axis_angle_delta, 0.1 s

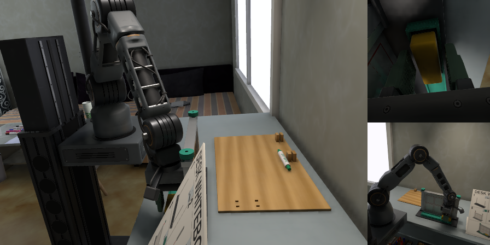R 319 -348 47, 0 0 -100, -100 -3 0, 41. Base. Camera 444 -902 446, -13 94 -33, 99 11 -9

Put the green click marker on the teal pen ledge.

position: -0.1 0.0 1.2; rotation: -0.84 -0.51 0.17 0.1
base: 0.0 0.0 0.0
